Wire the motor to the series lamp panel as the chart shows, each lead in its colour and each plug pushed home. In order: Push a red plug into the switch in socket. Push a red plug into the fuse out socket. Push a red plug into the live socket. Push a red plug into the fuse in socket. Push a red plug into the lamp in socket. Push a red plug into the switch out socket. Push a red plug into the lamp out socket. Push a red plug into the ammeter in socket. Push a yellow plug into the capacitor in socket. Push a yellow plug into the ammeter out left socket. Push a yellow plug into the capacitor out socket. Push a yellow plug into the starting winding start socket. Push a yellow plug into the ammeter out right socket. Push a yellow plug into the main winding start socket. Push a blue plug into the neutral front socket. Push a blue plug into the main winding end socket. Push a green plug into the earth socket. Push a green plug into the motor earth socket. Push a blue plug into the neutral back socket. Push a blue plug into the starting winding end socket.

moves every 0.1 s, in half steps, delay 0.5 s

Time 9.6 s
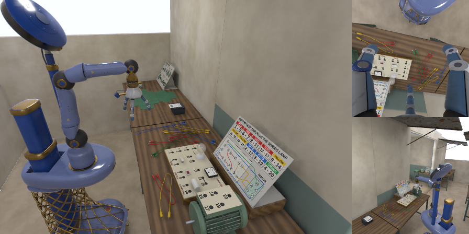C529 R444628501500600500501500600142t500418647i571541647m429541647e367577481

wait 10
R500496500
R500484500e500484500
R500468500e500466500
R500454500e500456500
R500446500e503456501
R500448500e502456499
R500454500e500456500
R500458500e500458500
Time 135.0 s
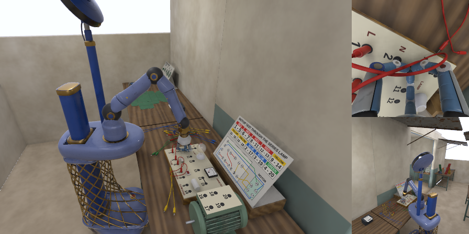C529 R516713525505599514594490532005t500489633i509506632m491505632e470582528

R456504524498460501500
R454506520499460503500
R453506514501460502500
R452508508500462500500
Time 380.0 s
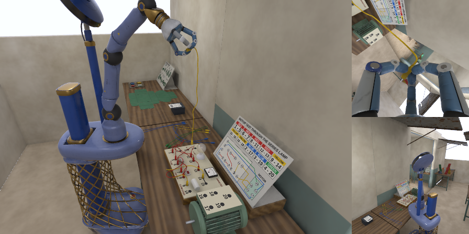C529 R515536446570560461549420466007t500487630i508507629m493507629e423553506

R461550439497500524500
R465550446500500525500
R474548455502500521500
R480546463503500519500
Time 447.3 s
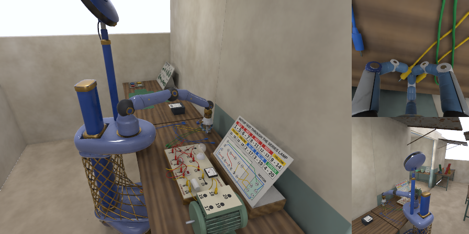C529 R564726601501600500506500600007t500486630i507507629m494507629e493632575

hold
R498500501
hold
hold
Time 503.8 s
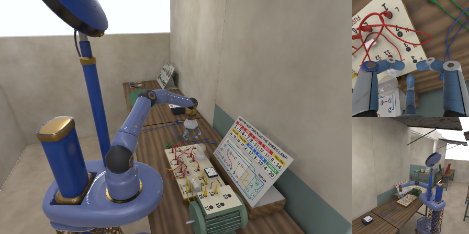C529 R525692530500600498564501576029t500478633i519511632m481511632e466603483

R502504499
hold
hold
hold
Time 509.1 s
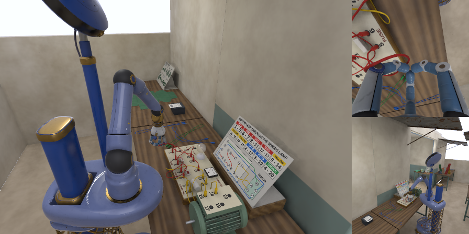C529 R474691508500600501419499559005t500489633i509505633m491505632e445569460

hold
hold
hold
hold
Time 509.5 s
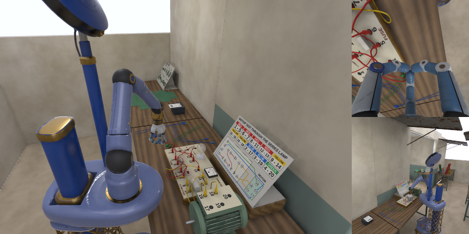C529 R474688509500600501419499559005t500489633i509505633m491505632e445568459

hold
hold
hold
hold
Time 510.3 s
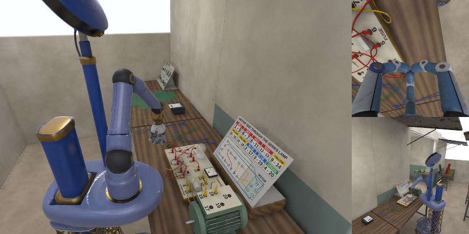C529 R474688509500600501419499559005t500489633i509505633m491505632e445568459

B499515500
B498520500
B498525500
R500500500 B497530499
B497534499
B497537500
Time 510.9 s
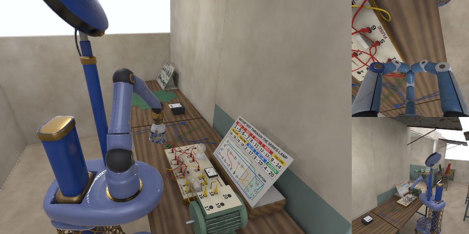C529 R474688512500600501419499559005t500489633i509505633m491505632e445568462

B497539500
B496541499
B496542499
B496543500
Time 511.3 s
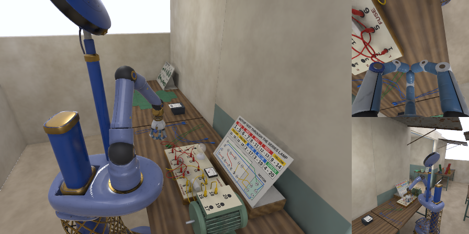C529 R473689524500600501419499559005t500489633i509505633m491505632e444568475

B496542500
B496541499
B497539499
B497536500
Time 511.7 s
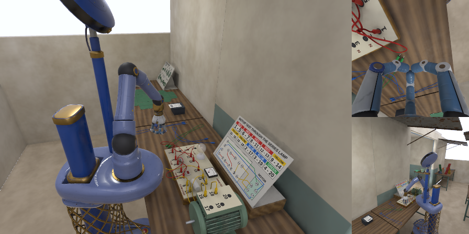C529 R472688542500600501419499559005t500489633i509505633m491505632e443568492

B497532500
B498528500
B498523500
B498518499
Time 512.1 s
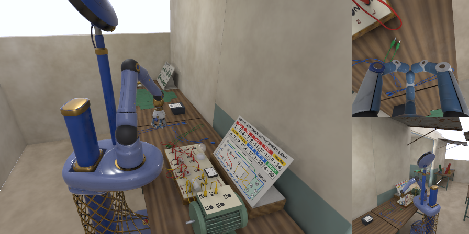C529 R471688559500600501419499559005t500489633i509505633m491505632e442568510

B499512499
B500507500
hold
hold
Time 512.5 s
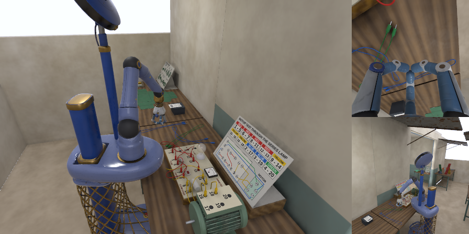C529 R471689572500600500419499559005t500489633i509505633m491505632e441568522

hold
hold
hold
R511504503t500495499i505503500m495503500
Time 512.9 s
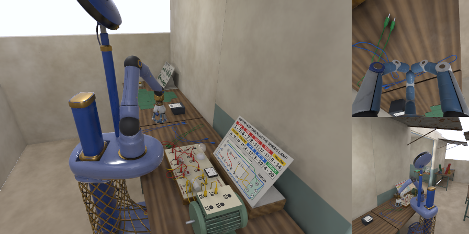C529 R471689575500600500419499559005t500489633i509505633m491505632e441568525

R523512508500502500500t500489499i510506500m490506500
R541522517500506500500t500490500
R558530524500508500500
R574540528500510500500
R588546533500510500500
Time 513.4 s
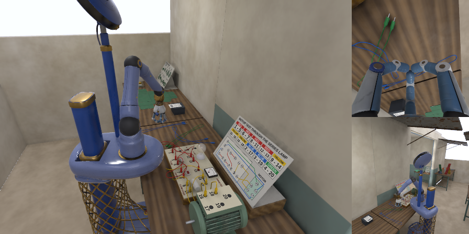C529 R471689575500600501419499559006t500489633i509505633m491505632e442569526

R591546535502512499500e550562546
R589546534502512499500
R589548534501512497500
R588548533501510497500
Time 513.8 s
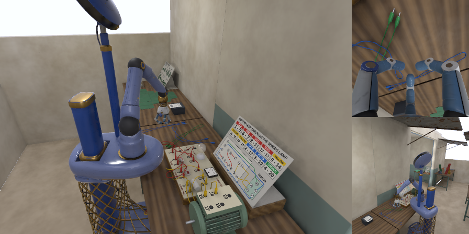C529 R481694579499600500422500563027t500478633i518511633m481511632e449576534

R571544528502508499500
R554536521504506498500
R533526512504504498500
R517516507
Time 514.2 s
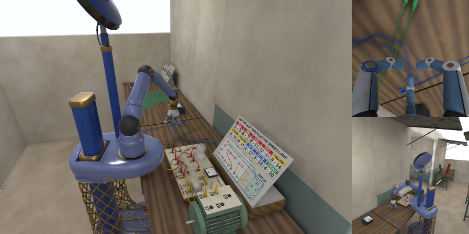C529 R500704587499600499428500569028t500478633i519511633m481511632e460591543

R506508503
hold
hold
hold
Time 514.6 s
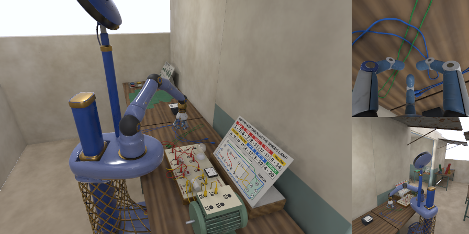C529 R513712592499600499431500573028t500478633i519511633m481511632e468600546

hold
R500510500500502500500
R499522503
R499536503e500530513
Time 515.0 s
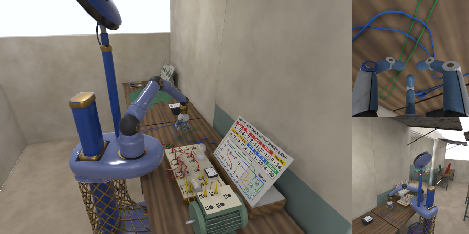C529 R515715593500600500432500573028t500478633i519511633m481511632e470603547

R497544504
R497542504
R499536503500500500500
R500526500
R500516500
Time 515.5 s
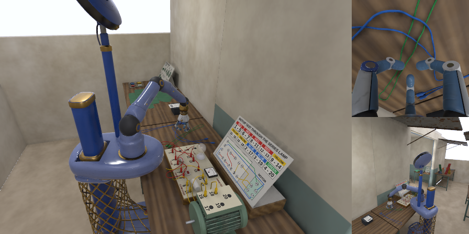C529 R515717593500600500433500574028t500478633i519511633m481511632e470605547

hold
Rm500500501
R500506500
hold
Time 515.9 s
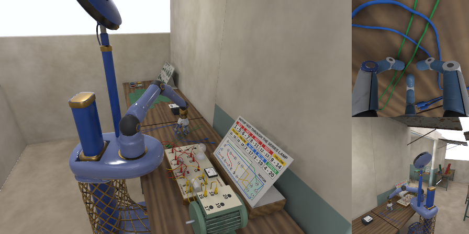C529 R515726594500600500433500574028t500478633i519511633m481511632e471612550

Rt500503501i498499501m502499501
Rt500505501i496498501m504498501
R500504500
Rt500504500i496498500m504497500
Rt500504500i496497500m504497500
Rt500504500i496497500m504497500
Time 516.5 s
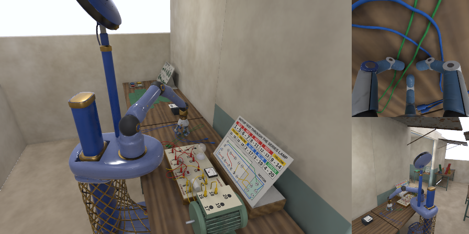C529 R515727594500600500433500574028t500478632i519511632m481511632e471612550

Rt500504500i496498500m504498500
Rt500504500i496498500m504498500
Rt500504500i496498500m504498500
Rt500504501i496498501m504498501
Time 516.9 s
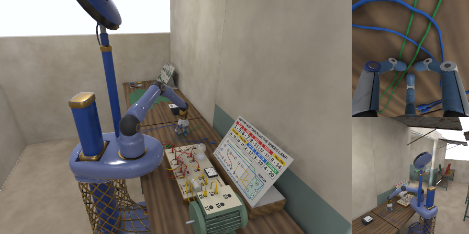C529 R515727594500600500433500574018t500483632i514509632m486508632e471612550

Rt500504501i496498501m504498501
Rt500505500i496498500m504498500
Rt500499499i495497499m505497499
R497504499t500499499i499499499m505497499
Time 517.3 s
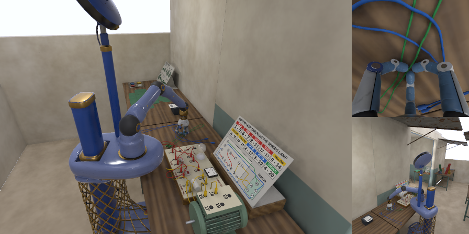C529 R515727594500600500433500574007t500487632i510506632m491506632e471613550

R497500499t500504498i496498497m504498497
R499494498t500508496i493497494m506497494
R499486498t500510495i490495492m509495492
R500468500
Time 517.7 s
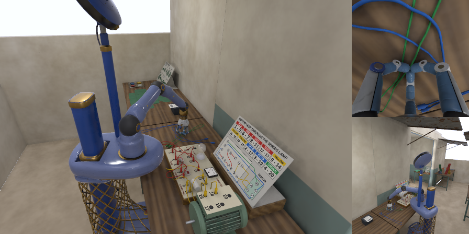C529 R515727594500600500433500574003t500490633i508505634m493504634e471612550

R500454500
R502444499
R502444499
R500454500
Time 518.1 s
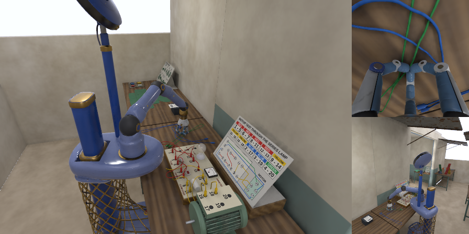C529 R515726594500600500433500574001t500490633i507504633m494504633e471611549

R500468500
R500482500
hold
R498498501
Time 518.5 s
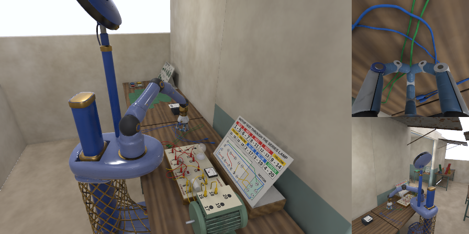C529 R515716594500600500433500574000t500491633i506504632m494504633e469604547

hold
hold
hold
hold
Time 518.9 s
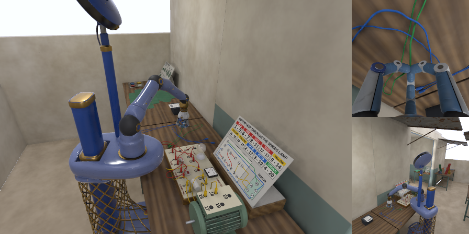C529 R515710594500600500433500574000t500491633i506504632m494504633e469601546

hold
R499494498
R497488495
R496476493e486482496
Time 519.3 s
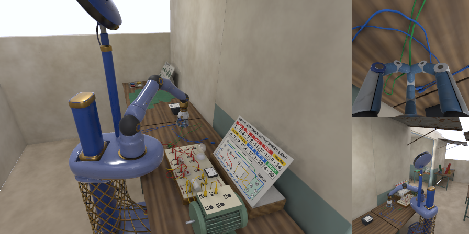C529 R515710594500600500433500574000t500491633i506504632m494504633e469601546

R495466491
R492456486
R492446484
R489434483i491494493
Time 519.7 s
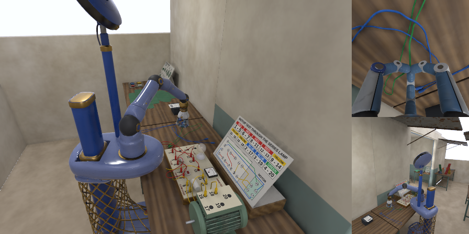C529 R515709594500600500433500574000t500491633i506504632m494504633e468600546

R489424483
R491416482
R493410483e475454470
R493406488
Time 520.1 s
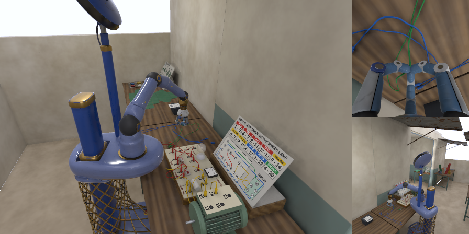C529 R514701591500600500433500574000t500491633i506504632m495504633e465593543

R495404491
R499404494
R500406496
R502410499
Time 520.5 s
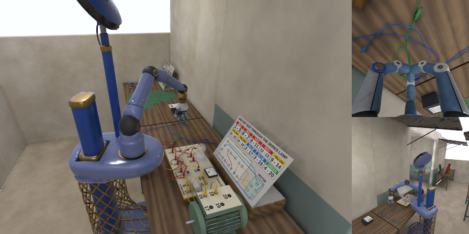C529 R511685588500600501433500574000t500491633i506504632m495504633e461581536

R503416501e492486486
R503428501
R501438502
R503450501
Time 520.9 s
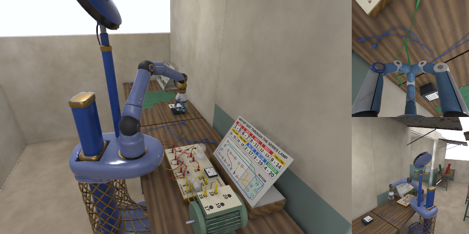C529 R511664586500600500433500574000t500491633i506504632m495504633e458574529

R502462499
R500474500
R500484500
R500492500
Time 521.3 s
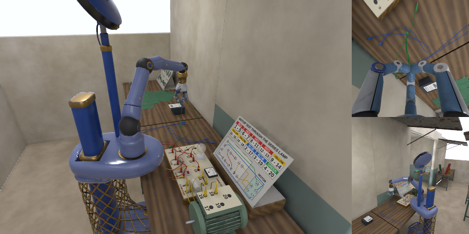C529 R511647586500600500433500574000t500491633i506504632m495504633e457571526

hold
R500498500
hold
hold
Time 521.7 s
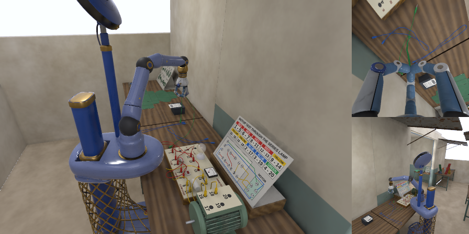C529 R511640586500600500433500574000t500491633i506504632m495504633e458570525

R500500500
hold
hold
hold
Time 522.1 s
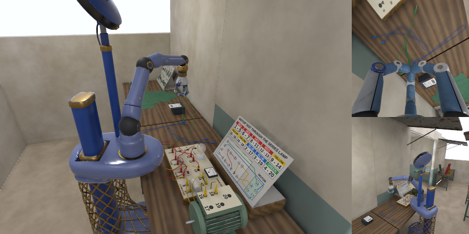C529 R511639586500600500433500574000t500491633i506504632m495504633e458570525

hold
hold
hold
hold
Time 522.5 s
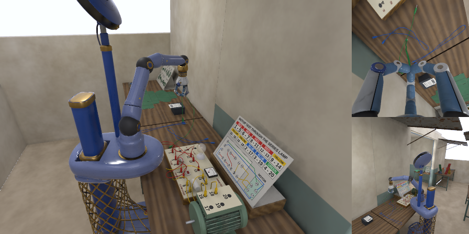C529 R511639586500600500433500574000t500491633i506504632m495504633e458570525

hold
hold
hold
hold
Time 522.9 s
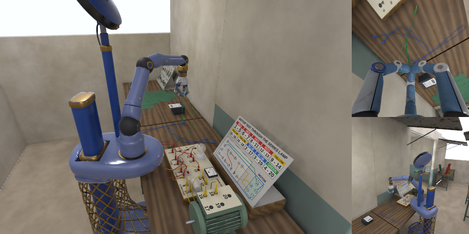C529 R511639586500600500433500574000t500491633i506504632m495504633e458570525

hold
hold
R504502500
R511508499
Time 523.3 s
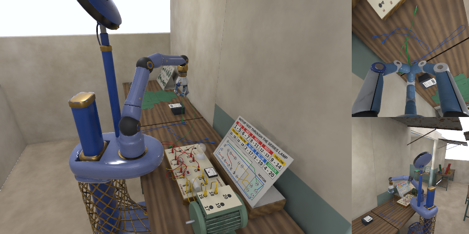C529 R511639586500600500433500574000t500491633i506504632m495504633e458570525

R520516499
R529522498
R538530498
R546538498
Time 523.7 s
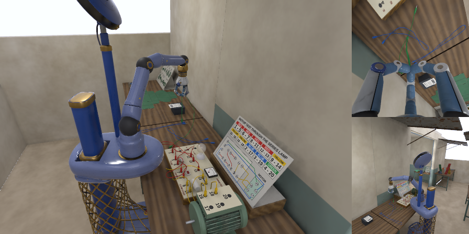C529 R511639586500600500433500574000t500491633i506504632m495504633e458571525

R554544499
R559548496
R557548497
R551550498e530536518
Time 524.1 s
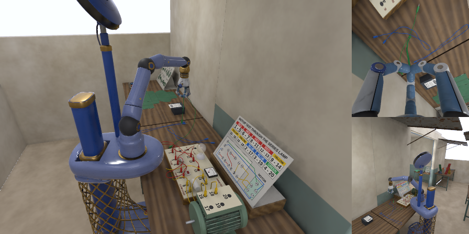C529 R516643586500600500433500574000t500491633i506504632m495504633e462573527

R542552498
R535552497
R525554496
R515556499
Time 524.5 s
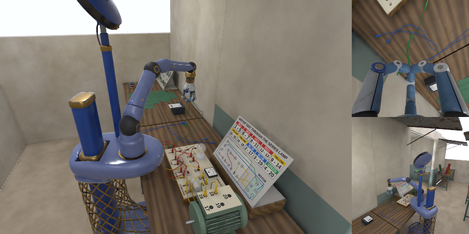C529 R528653585500600499433500574000t500491633i506504632m495504633e470580531

R505558504
R498560510
R492562515
R489562522
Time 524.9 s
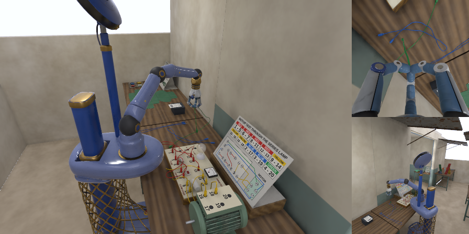C529 R536664585499600500433500574000t500491633i506504632m495504633e476587534

R486564528e494538526
R484566534
R482564534
R482564534
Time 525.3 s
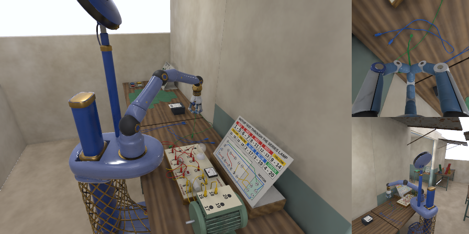C529 R537677586500600500433500574000t500491633i506504632m495504633e478593537

R482562534
R481560537
R480556535
R481552533
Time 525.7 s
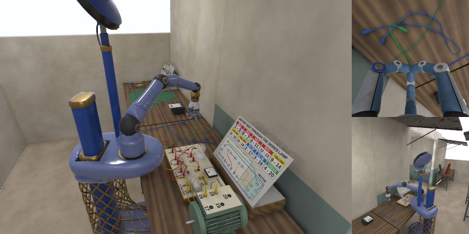C529 R534691593500600499433500574000t500491633i506504632m495504633e478602543

R484544529
R485538526502500499500
R487532523
R490526519
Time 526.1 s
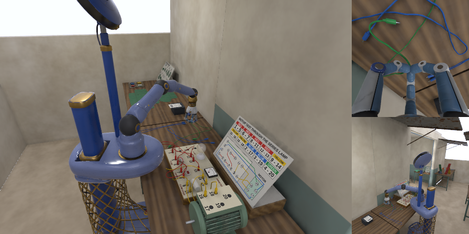C529 R531703600500600499433500574000t500491633i506504632m495504633e478610546

R493516513
R495510507
hold
hold
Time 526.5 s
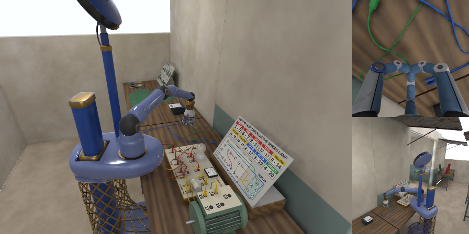C529 R527714607500600500433500574000t500491633i506504632m495504633e478622549

hold
hold
R501498502
Rt500501497i498498496m502498496
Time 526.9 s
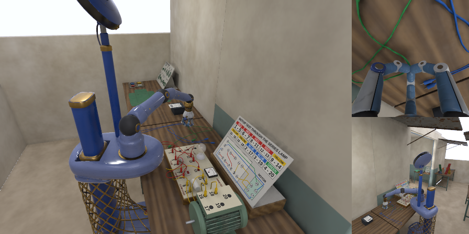C529 R525717609500600500433500574000t500491633i506504632m495504633e478626550

Rt500489500i509505499m490505499
Rt500482501i517510500m482509500
Rt500481502i519510502m481510501
Rt500490501i512507501m488506501
Rt500497500i505503501
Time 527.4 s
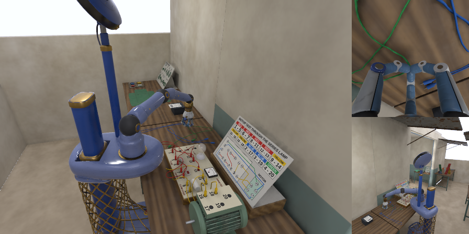C529 R525717609500600500433500574000t500491633i506504632m495504633e478626550

Rt500500499
hold
hold
hold
